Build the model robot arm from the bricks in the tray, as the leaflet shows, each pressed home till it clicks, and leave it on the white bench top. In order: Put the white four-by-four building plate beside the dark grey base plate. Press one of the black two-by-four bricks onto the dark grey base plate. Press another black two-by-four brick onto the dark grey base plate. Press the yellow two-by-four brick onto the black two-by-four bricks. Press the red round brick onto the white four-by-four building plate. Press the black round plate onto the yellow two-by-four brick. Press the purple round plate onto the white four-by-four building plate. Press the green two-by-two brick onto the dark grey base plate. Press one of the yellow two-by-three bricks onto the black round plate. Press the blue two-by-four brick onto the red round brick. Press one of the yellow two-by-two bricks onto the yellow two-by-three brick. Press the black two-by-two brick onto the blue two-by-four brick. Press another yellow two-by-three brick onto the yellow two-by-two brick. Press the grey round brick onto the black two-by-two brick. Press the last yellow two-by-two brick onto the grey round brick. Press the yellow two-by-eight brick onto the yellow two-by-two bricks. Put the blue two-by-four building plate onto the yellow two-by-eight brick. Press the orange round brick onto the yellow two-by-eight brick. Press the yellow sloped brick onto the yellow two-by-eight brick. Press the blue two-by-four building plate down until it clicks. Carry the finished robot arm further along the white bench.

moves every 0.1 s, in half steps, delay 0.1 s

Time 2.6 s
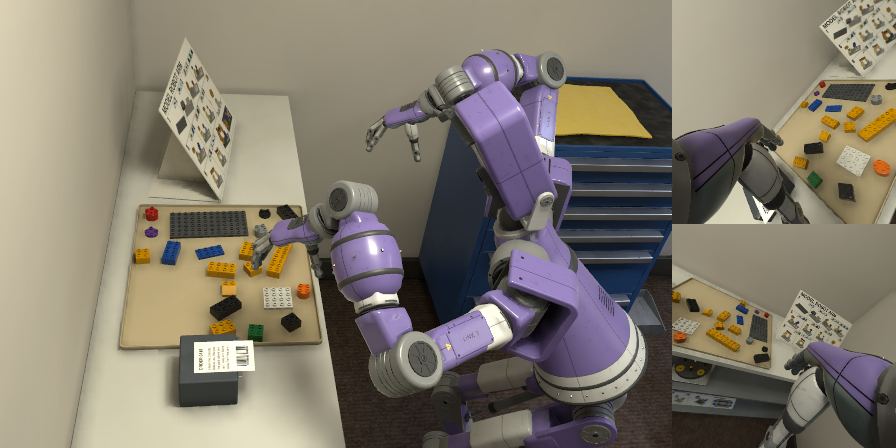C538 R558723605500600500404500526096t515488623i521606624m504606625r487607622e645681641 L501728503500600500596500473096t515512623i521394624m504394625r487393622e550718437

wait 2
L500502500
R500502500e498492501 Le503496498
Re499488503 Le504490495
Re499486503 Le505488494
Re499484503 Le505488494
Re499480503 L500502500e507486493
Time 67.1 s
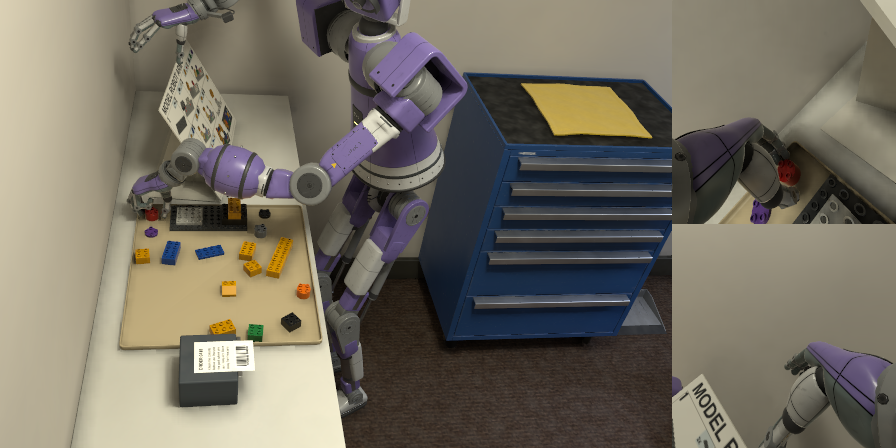C538 R410698654465592482418461458096t515488623i521606624m504606625r487607622e473649743 L414778599500600500598500483040t515480625i523425625m506426625r490460566e510732578

Lt500495500i500504500m500505500
Lt500495500i500504500m500505500
Lt500495500i500504500m500505500
Lt500500499i500504501m500501500
Lt500496499i500501500m500502499
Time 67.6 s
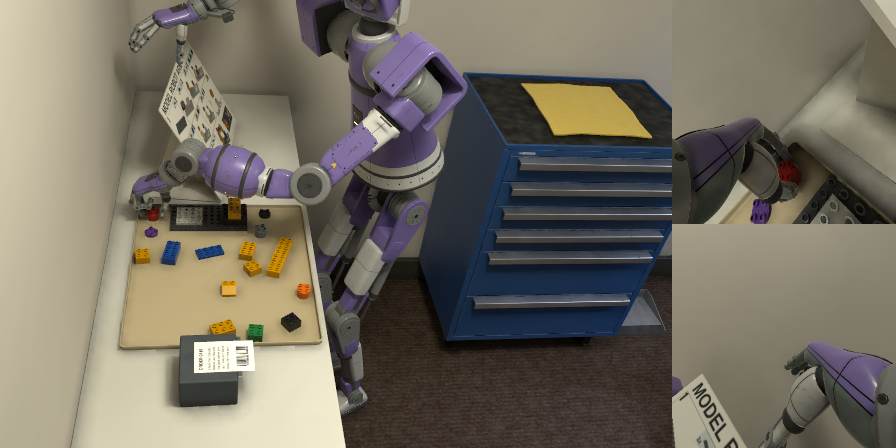C538 R410698654465592482418461458096t515488623i521606624m504606625r487607622e473649743 L414778599500600500598500483027t515474625i523431625m506433626r490460566e510732578

Lt501490497i500503499m500505498r500500498
Lt501484496i499504498m500507497r500500497
Lt501484496i499506498
Lm500507497r500500497
Lt501486497r500500497
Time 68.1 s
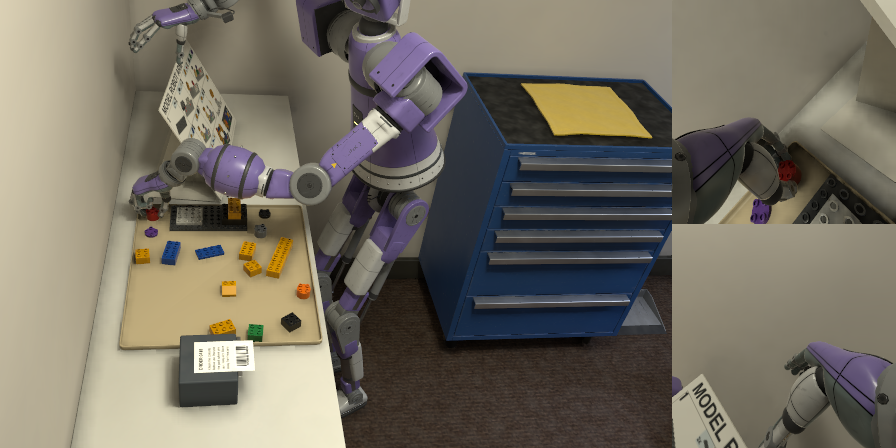C538 R410698654465592482418461458096t515488623i521606624m504606625r487607622e473649743 L414778598500600500598500483025t515472624i523432625m506433625r490460563e510732578

hold
Lr500500497
L500498500
L506486501500504500500
L513474501500510500500t501486496r500499498
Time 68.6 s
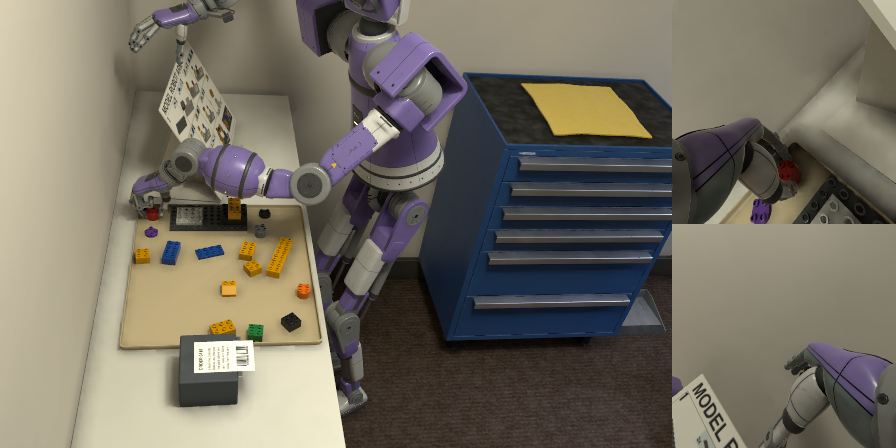C538 R410698654465592482418461458096t515488623i521606624m504606625r487607622e473649743 L414777599500600500598500482025t515472624i523432625m507433625r490459559e510732578

L522474500500520500500
L530484501500528500500
L534490501500532500500r500499499
L533490502502534499500
L533490502502534499500
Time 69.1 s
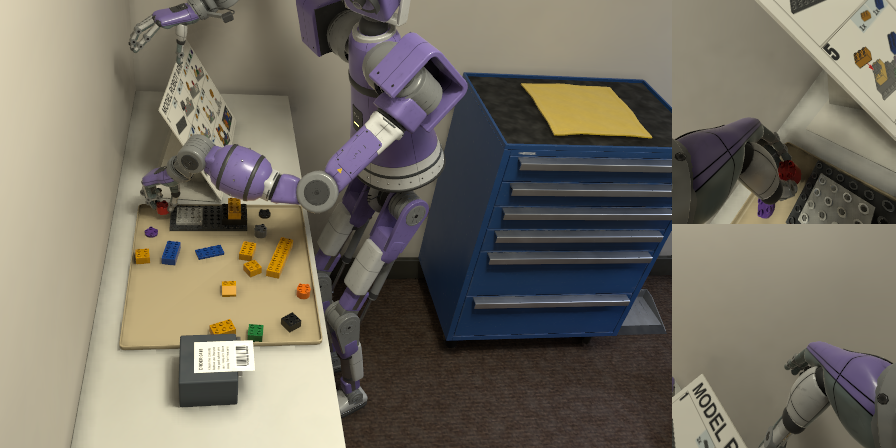C538 R410698654465592482418461458096t515488623i521606624m504606625r487607622e473649743 L421772599500600500591500460025t515472624i523432625m507433625r490458557e514733572

L534492501500532500500
L534494501500534500500
L534494501502534499500
L534494501501532497500
L533494502499532498500
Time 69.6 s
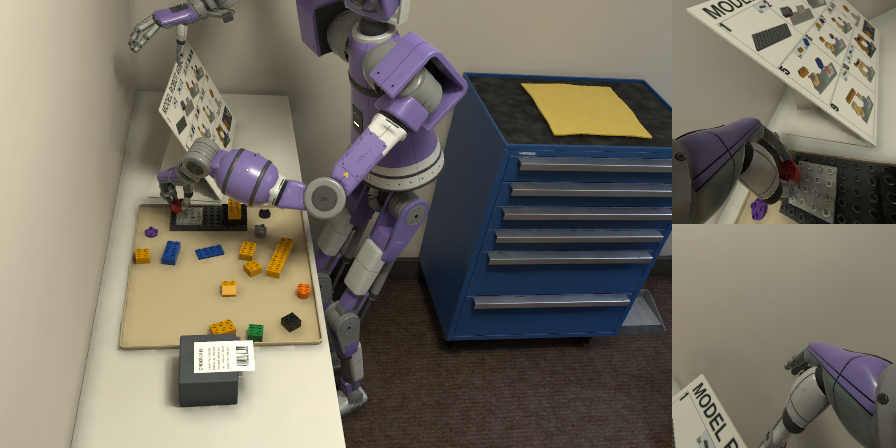C538 R410698654465592482418461458096t515488623i521606624m504606625r487607622e473649743 L431770599500600500574500433025t515472624i523432625m507433625r490458557e518733566

L526500502500526500500
L517508500502516499500
L512514499502510499500
L504516499
L503512501499502498500
